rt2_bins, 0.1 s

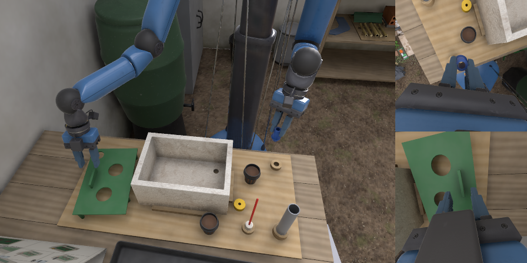R 658 -348 135, 28 12 -95, 38 -93 0, 40. L 373 201 221, 32 -7 -94, -29 -96 -2, 21. Base. Camera 968 183 850, -60 -26 -76, -38 93 -2

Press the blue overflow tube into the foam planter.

0 128 128 128 128 128 128 148 138 113 127 143 125 98 255 128 128 128
